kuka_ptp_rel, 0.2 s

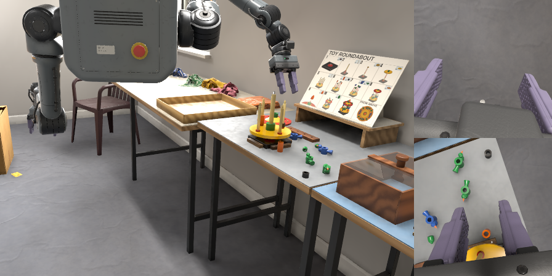R joints 125 -2 105 135 25 29 108, 96 -559 1054, -50 -15 -85, -28 96 0, 38. L joints 7 4 24 93 4 -87 -28, 479 454 754, 21 11 -97, 1 -99 -11, 94. Torso joints 409. Base. Camera -1173 -177 1300, 94 -7 -32, -6 -100 4

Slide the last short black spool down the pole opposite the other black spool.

R: PTP_REL {A1 -2.15, A2 7.52, A3 -1.07, A4 1.18, A5 -0.86, A6 -7.20, A7 -3.52}
L: PTP_REL {A1 0.04, A2 0.01, A3 0.03, A4 -0.12, A5 -0.01, A6 0.10, A7 -0.02}
